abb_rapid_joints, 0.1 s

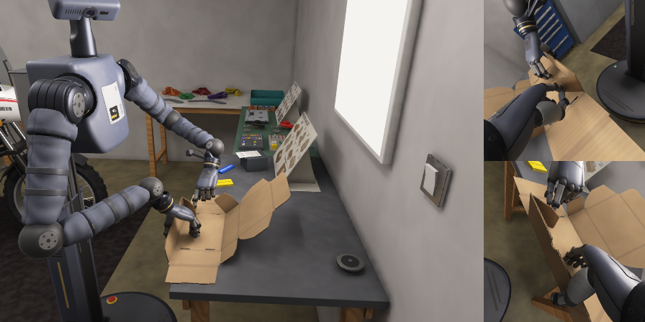R joints -4 31 -45 123 7 -65 19, 321 -76 820, -5 -5 -100, 81 58 -7, 70, tips 15 5 124, 21 90 125, 4 89 125, -12 89 122, -28 91 108. L joints 28 44 -57 102 80 -64 -64, 374 125 835, 0 0 -100, 22 98 0, 0, tips 33 -78 95, 29 -109 122, 6 -40 64, -10 -37 59, -21 -37 55. Torso joints 797. Base. Camera 541 -1059 1487, -2 93 -37, 100 2 2
T_ROB_R: MoveAbsJ [-4.5,30.7,-44.9,122.6,7.4,-65.2,18.6], vmax, fine, tool0;
T_ROB_R: g_MoveTo 69.8;
T_ROB_R: Set_thumb [15.1,4.6,124.0];
T_ROB_R: Set_index [21.3,89.8,124.9];
T_ROB_R: Set_middle [4.1,89.1,125.4];
T_ROB_R: Set_ring [-12.5,89.5,121.7];
T_ROB_R: Set_little [-27.6,91.4,108.4];
T_ROB_L: MoveAbsJ [27.7,43.5,-56.9,101.9,79.8,-64.1,-64.5], vmax, fine, tool0;
T_ROB_L: g_MoveTo 0.0;
T_ROB_L: Set_thumb [33.0,-78.3,94.8];
T_ROB_L: Set_index [28.6,-108.7,121.8];
T_ROB_L: Set_middle [5.7,-40.2,64.2];
T_ROB_L: Set_ring [-9.6,-37.3,59.0];
T_ROB_L: Set_little [-21.4,-37.4,54.7];
Set_torso [796.7];
Set_base [0.0,0.0,0.0];

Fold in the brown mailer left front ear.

T_ROB_R: MoveAbsJ [-4.0,30.2,-45.3,121.1,8.4,-66.3,18.4], vmax, fine, tool0;
T_ROB_R: g_MoveTo 72.1;
T_ROB_R: Set_index [21.3,89.6,124.9];
T_ROB_R: Set_middle [4.3,93.5,128.0];
T_ROB_R: Set_ring [-12.5,89.7,121.7];
T_ROB_R: Set_little [-27.6,90.9,108.1];
T_ROB_L: MoveAbsJ [27.6,42.3,-57.8,102.6,78.5,-64.3,-64.0], vmax, fine, tool0;
T_ROB_L: Set_thumb [33.1,-78.3,94.8];
T_ROB_L: Set_index [27.8,-110.8,120.7];
T_ROB_L: Set_middle [5.6,-40.8,64.1];
T_ROB_L: Set_ring [-9.8,-38.1,59.3];
T_ROB_L: Set_little [-21.1,-36.6,54.7];
Set_base [0.1,0.0,0.0];
